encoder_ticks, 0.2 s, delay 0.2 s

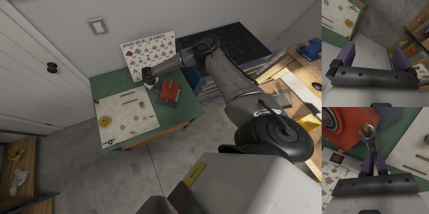R joints 78 40 -114 83 -107 67 -133, 548 -316 941, 2 -22 -97, -8 97 -23, 13. L joints -23 135 28 92 131 -87 21, 487 395 1433, 0 0 -100, 0 100 0, 94. Torso joints 583. Base. Head -45 68. Camera 200 -40 1627, 26 -26 -93, -71 -71 0
2940,2506,748,2996,833,2808,536,13,1785,3584,2371,3091,3533,1060,2286,94,583,0,0,2048,1537,2822

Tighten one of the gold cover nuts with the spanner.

2931,2508,747,2993,825,2796,545,8,1785,3584,2371,3091,3533,1060,2286,94,583,0,0,2048,1537,2822
